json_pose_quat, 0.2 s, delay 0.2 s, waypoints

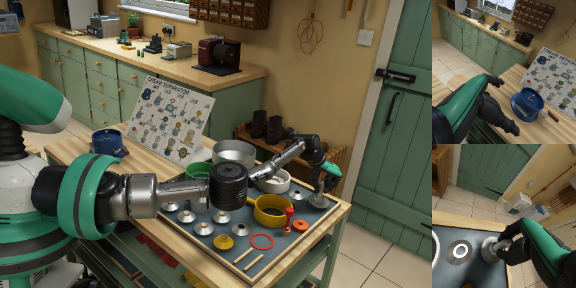R 488 -781 78, 0 0 -100, 47 -88 0, 12, tips 15 32 124, 24 60 126, 6 58 125, -10 41 58, -21 40 52. L 577 241 171, 24 -78 -57, -95 -30 1, 96, tips 15 12 123, 23 -106 124, 6 -106 125, -10 -40 66, -21 -39 60. Base. Camera -562 -569 738, 88 13 -45, 17 -98 5
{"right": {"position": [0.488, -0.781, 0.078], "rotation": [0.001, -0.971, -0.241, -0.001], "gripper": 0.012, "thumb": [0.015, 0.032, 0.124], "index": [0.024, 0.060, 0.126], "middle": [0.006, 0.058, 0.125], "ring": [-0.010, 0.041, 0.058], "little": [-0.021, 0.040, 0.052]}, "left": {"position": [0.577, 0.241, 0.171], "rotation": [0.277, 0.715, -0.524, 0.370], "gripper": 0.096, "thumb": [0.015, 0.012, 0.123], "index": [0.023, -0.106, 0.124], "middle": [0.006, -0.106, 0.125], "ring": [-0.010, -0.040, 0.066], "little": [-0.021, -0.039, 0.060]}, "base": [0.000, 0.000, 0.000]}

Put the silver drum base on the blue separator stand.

{"right": {"position": [0.499, -0.729, 0.151], "rotation": [0.001, -0.959, -0.284, -0.001], "gripper": 0.000, "thumb": [0.017, 0.046, 0.120], "index": [0.022, 0.052, 0.123], "middle": [0.006, 0.052, 0.122], "ring": [-0.010, 0.042, 0.057], "little": [-0.021, 0.041, 0.051]}, "left": {"position": [0.577, 0.242, 0.171], "rotation": [0.279, 0.715, -0.524, 0.368], "middle": [0.005, -0.106, 0.125], "little": [-0.021, -0.038, 0.061]}}
